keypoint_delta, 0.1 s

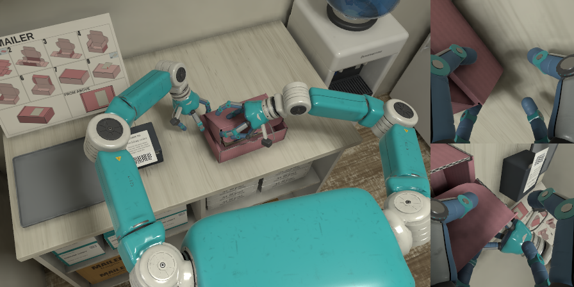R 55 891 612, -82 57 0, -52 -74 42, 71, tips 0 -42 123, 43 0 123, 0 43 123, -44 0 123. L -39 991 697, 30 95 -7, -83 23 -50, 73, tips 0 43 123, 43 0 123, 0 -43 123, -43 0 123. Base. Camera 1901, 2 85 52, 100 -2 0

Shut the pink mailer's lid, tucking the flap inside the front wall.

R499501502497497504502503500t500502500i500500500m500500500r500500501 L501500500495502497503500501t500500500i501500500m500499500r500500500 B500500500
